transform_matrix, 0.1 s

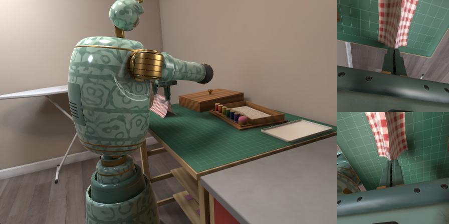R 390 73 888, 1 -1 -100, 97 -24 2, 2. L 441 284 886, -1 0 -100, -97 26 1, 2. Base. Camera -353 -995 1164, 55 79 -26, 81 -59 -8
right matrix: 0.243 0.970 0.014 0.390 0.970 -0.243 -0.007 0.073 -0.003 0.015 -1.000 0.888; gripper: 0.002
left matrix: -0.255 -0.967 -0.008 0.441 -0.967 0.255 0.000 0.284 0.002 0.008 -1.000 0.886; gripper: 0.002
base: 0.000 0.000 0.000

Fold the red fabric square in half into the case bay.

right matrix: 0.212 0.977 0.027 0.399 0.977 -0.212 -0.009 0.071 -0.004 0.028 -1.000 0.917; gripper: 0.001
left matrix: -0.224 -0.975 0.006 0.444 -0.975 0.224 -0.003 0.283 0.002 -0.007 -1.000 0.915; gripper: 0.000
